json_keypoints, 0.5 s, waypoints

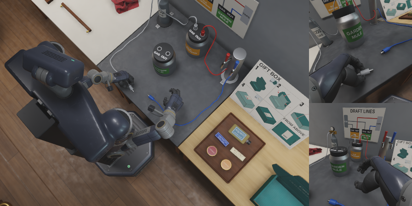R 370 -192 192, 21 58 -79, 97 -1 25, 31, tips 15 24 124, 24 69 125, 6 70 125, -10 40 66, -22 39 60. L 287 60 17, 4 -36 -93, -99 13 -9, 10, tips 15 -34 124, 24 -60 126, 6 -58 125, -10 -41 57, -21 -40 52. Base. Camera 89 -535 1556, 14 26 -96, 71 -70 -8
{"right": {"points": [344.3, -260.8, 287.0, 345.1, -191.5, 185.9, 394.0, -191.9, 198.6], "thumb": [14.6, 24.3, 123.9], "index": [23.8, 69.4, 125.1], "middle": [6.3, 70.2, 125.4], "ring": [-10.1, 40.0, 66.4], "little": [-21.5, 38.7, 59.9]}, "left": {"points": [282.3, 103.5, 128.3, 272.3, 61.8, 15.2, 302.1, 57.9, 18.0], "thumb": [15.0, -33.7, 124.3], "index": [24.3, -60.0, 126.0], "middle": [6.1, -57.9, 124.7], "ring": [-9.9, -41.4, 56.8], "little": [-21.4, -40.3, 52.1]}, "base": [0.0, 0.0, 0.000]}

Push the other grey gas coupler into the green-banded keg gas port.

{"right": {"points": [345.1, -261.0, 286.6, 345.9, -191.8, 185.3, 394.8, -192.2, 198.1], "thumb": [14.8, 24.1, 123.9], "index": [24.0, 69.7, 125.1], "middle": [6.1, 70.5, 124.9], "ring": [-10.1, 39.9, 66.0], "little": [-21.1, 39.2, 59.5]}, "left": {"points": [279.2, 97.6, 170.2, 277.5, 61.8, 55.3, 296.9, 58.0, 57.9], "thumb": [17.6, -53.6, 117.3], "index": [21.3, -46.7, 121.0], "middle": [6.0, -48.9, 120.9], "ring": [-9.9, -42.8, 55.4], "little": [-21.0, -40.3, 52.0]}, "base": [-0.3, -0.3, 0.000]}
